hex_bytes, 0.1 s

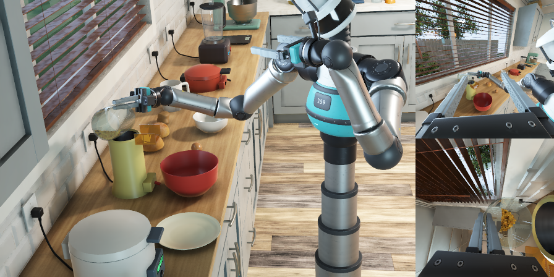R -345 695 1847, -62 -19 -76, -4 98 -21, 7. L 123 436 1512, -60 7 80, 79 -11 60, 80. Camera 1011, -3 41 91, 100 7 0

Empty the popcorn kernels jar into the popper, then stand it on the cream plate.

8087F17ED84E7F881FFFF800800800800800800000
